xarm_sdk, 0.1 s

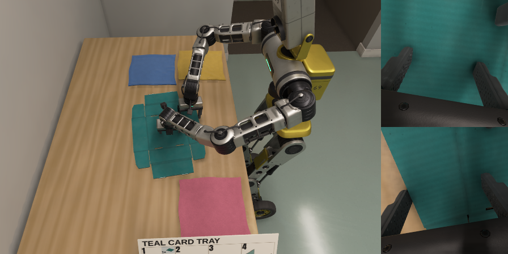R 425 -57 25, 5 0 -100, 99 11 5, 91. L 526 19 17, 0 -34 -94, -100 -1 0, 80. Base. Camera 484 865 1128, -4 -61 -79, -100 7 0
right.set_servo_cartesian([425.1, -56.6, 24.5, 177.2, 0.2, 96.4])
right.set_gripper_position(705)
left.set_servo_cartesian([526.2, 19.0, 17.3, -179.9, -19.8, -89.7])
left.set_gripper_position(619)
base.move(0.0, 0.0, 0.0)

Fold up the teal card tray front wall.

right.set_servo_cartesian([429.5, -56.0, 25.5, 176.8, 0.0, 96.2])
right.set_gripper_position(695)
left.set_servo_cartesian([524.4, 18.1, 3.4, -179.8, -19.6, -89.8])
left.set_gripper_position(624)
